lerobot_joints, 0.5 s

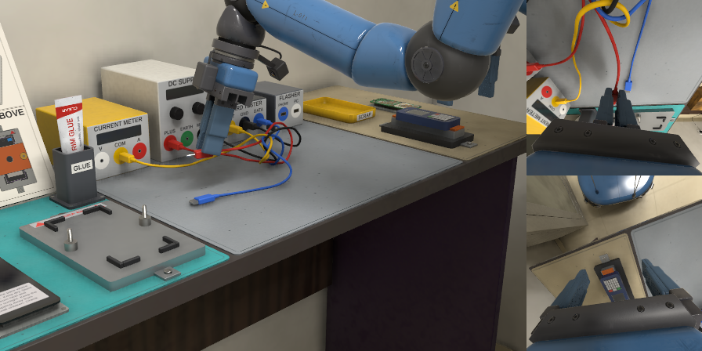R joints -19 9 106 0 -115 19, 453 -86 102, 0 0 -100, 0 100 0, 94. L joints 14 15 91 -17 -99 64, 520 390 76, 4 30 -95, -99 14 0, 11. Torso joints 792. Base. Camera -398 921 400, 78 -53 -33, -56 -83 0
{"right_j1.pos": -19.2, "right_j2.pos": 8.7, "right_j3.pos": 106.4, "right_j4.pos": 0.0, "right_j5.pos": -115.2, "right_j6.pos": 19.2, "right_grip.pos": 100, "left_j1.pos": 14.0, "left_j2.pos": 14.8, "left_j3.pos": 91.3, "left_j4.pos": -16.7, "left_j5.pos": -99.0, "left_j6.pos": 64.3, "left_grip.pos": 12, "t1.pos": 792.3, "forward.pos": 0.0, "left.pos": 0.0, "turn_left.pos": 0.0}

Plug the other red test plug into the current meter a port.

{"right_j1.pos": -19.2, "right_j2.pos": 8.8, "right_j3.pos": 106.4, "right_j4.pos": 0.0, "right_j5.pos": -115.2, "right_j6.pos": 19.2, "right_grip.pos": 100, "left_j1.pos": 18.5, "left_j2.pos": 19.1, "left_j3.pos": 85.3, "left_j4.pos": -6.4, "left_j5.pos": -88.0, "left_j6.pos": 19.8, "left_grip.pos": 0, "t1.pos": 792.3, "forward.pos": -0.1, "left.pos": 0.0, "turn_left.pos": 0.0}
